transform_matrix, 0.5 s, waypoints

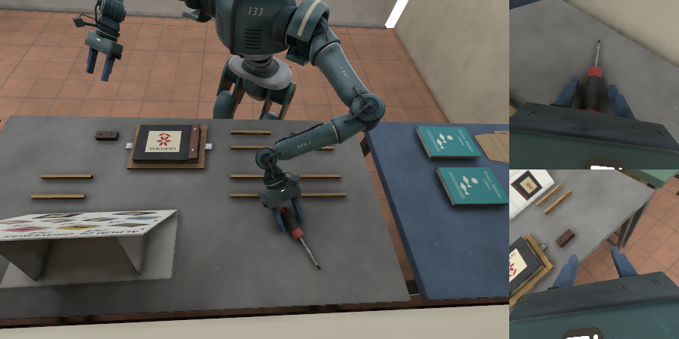R 452 -358 999, 70 0 -71, 0 -100 0, 60. L 523 449 883, 41 71 -57, 86 -51 -1, 56. Base. Camera 814 436 1583, -48 -21 -85, -51 86 7
right matrix: 0.709 -0.001 0.705 0.452 -0.001 -1.000 -0.001 -0.358 0.705 0.001 -0.709 0.999; gripper: 0.060
left matrix: 0.296 0.862 0.411 0.523 0.485 -0.506 0.713 0.449 0.823 -0.012 -0.568 0.883; gripper: 0.056
base: 0.000 0.000 0.000

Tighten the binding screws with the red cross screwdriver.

left matrix: 0.294 0.864 0.409 0.524 0.486 -0.504 0.714 0.452 0.823 -0.011 -0.568 0.879
